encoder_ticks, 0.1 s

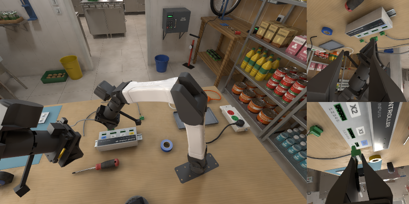R joints 43 15 97 37 72 -26, 349 18 94, 15 55 -82, -96 26 1, 14. L joints 44 -34 112 62 78 -15, 203 131 216, 31 -57 -76, 89 46 1, 50. Camera -84 -30 648, 66 -26 -70, -37 -93 0
2542,2220,3153,2469,2872,1748,14,2547,1661,3328,2759,2941,1882,50

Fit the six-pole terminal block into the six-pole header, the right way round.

2542,2220,3153,2469,2872,1748,4,2547,1661,3328,2759,2941,1882,50
